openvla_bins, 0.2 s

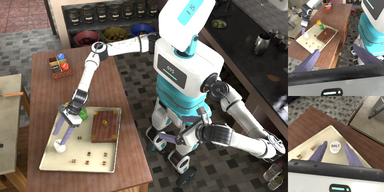R -437 215 1230, -49 82 29, -66 -57 50, 66. L 124 131 1008, -51 0 86, 76 -46 45, 128. Base. Camera 1164, 3 -68 -74

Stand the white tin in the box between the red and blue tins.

125 135 133 128 128 128 131 128 128 128 128 128 128 255 128 128 128
